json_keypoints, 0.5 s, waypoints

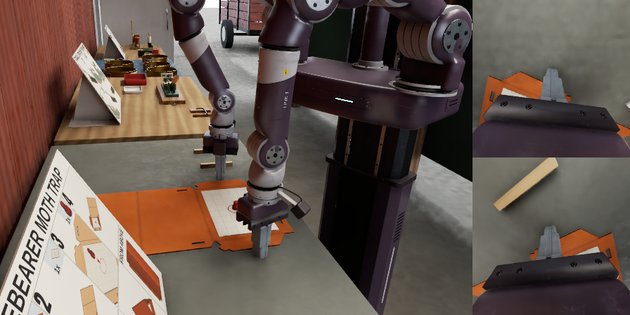R 199 -269 12, -1 0 -100, -67 74 1, 0. L 373 61 12, 0 0 -100, 99 -12 0, 0. Base. Camera 890 527 498, -63 -67 -38, -74 67 4
{"right": {"points": [200.0, -268.7, 132.1, 205.9, -275.9, 12.0, 192.5, -261.1, 12.1]}, "left": {"points": [372.4, 61.3, 132.0, 382.8, 60.1, 12.0, 363.0, 62.5, 12.0]}, "base": [0.0, 0.0, 0.000]}

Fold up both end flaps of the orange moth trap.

{"right": {"points": [206.7, -267.7, 131.4, 212.2, -274.8, 11.4, 198.8, -259.9, 11.5]}, "left": {"points": [368.4, 55.0, 130.3, 378.8, 53.9, 10.3, 358.6, 56.4, 10.3]}}
